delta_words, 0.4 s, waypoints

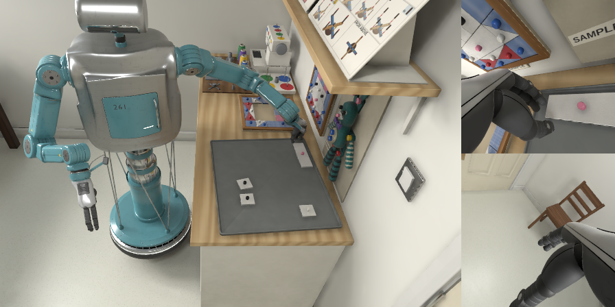R -420 940 694, 0 100 0, 30 0 -95, 96, tips 15 -12 123, 21 106 124, 4 106 125. L 355 916 1137, -1 100 0, -67 0 -74, 28, tips 15 -25 125, 24 -68 126, 6 -67 126. Base. Camera 986, 4 67 74, 100 -6 0

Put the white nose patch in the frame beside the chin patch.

R right 0 L right 35 down 22 near 41 cw 7 open 1t500499500i500500500m500500500 B500500500
